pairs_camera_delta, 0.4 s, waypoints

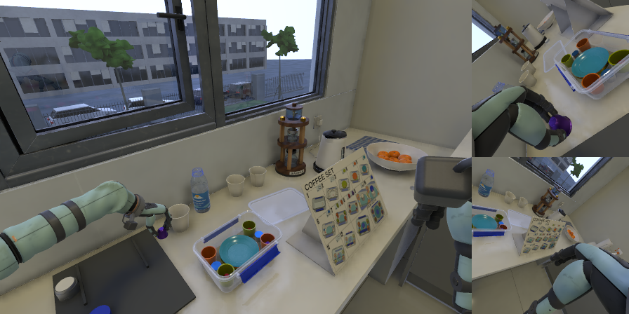R 195 91 212, 5 90 43, 38 -41 83, 81, tips 13 -10 103, 18 89 104, 3 90 105. L -231 226 689, 5 90 43, -65 36 -67, 22, tips 13 -22 104, 18 -57 105, 3 -56 105. Base. Camera 1395, -5 -90 -43

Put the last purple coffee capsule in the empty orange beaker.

R: position x=+0 y=+0 z=+0 rotation rx=+0.0 ry=+0.0 rz=+0.1 | L: position x=+87 y=+13 z=+6 rotation rx=+1.5 ry=+22.4 rz=+10.5 grip=-15 thumb thumb_x=+1 thumb_y=-6 thumb_z=-1 index index_x=+0 index_y=+5 index_z=-1 middle middle_x=+0 middle_y=+2 middle_z=-1 | base forward=+0 left=+0 turn_left=+0.0
